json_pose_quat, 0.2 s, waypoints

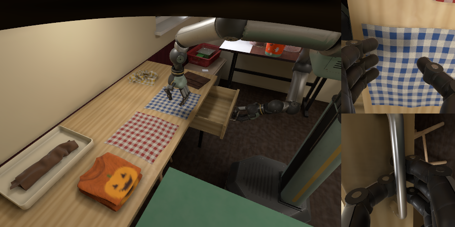R 350 -63 687, 83 0 -55, -55 0 -83, 0, tips 0 -1 142, 23 -1 142, 0 11 147, -23 -2 143. L 640 186 876, 1 0 -100, 100 0 1, 51, tips 0 35 145, 23 -34 147, 0 -34 147, -23 -34 147. Base. Camera 326 924 1446, 33 -70 -64, -90 -43 1
{"right": {"position": [0.350, -0.063, 0.687], "rotation": [0.335, -0.625, 0.621, -0.333], "gripper": 0.000, "thumb": [0.000, -0.001, 0.142], "index": [0.023, -0.001, 0.142], "middle": [0.000, 0.011, 0.147], "ring": [-0.023, -0.002, 0.143]}, "left": {"position": [0.640, 0.186, 0.876], "rotation": [0.002, 0.708, 0.706, 0.003], "gripper": 0.051, "thumb": [0.000, 0.035, 0.145], "index": [0.023, -0.034, 0.147], "middle": [0.000, -0.034, 0.147], "ring": [-0.023, -0.034, 0.147]}, "base": [0.000, 0.000, 0.000]}

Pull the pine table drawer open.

{"right": {"position": [0.326, -0.063, 0.686], "rotation": [0.334, -0.626, 0.620, -0.335], "thumb": [0.000, 0.013, 0.134], "index": [0.023, -0.001, 0.143], "middle": [0.000, -0.002, 0.142], "ring": [-0.023, -0.003, 0.141]}, "left": {"position": [0.639, 0.186, 0.876], "gripper": 0.050, "thumb": [0.000, 0.034, 0.145]}}
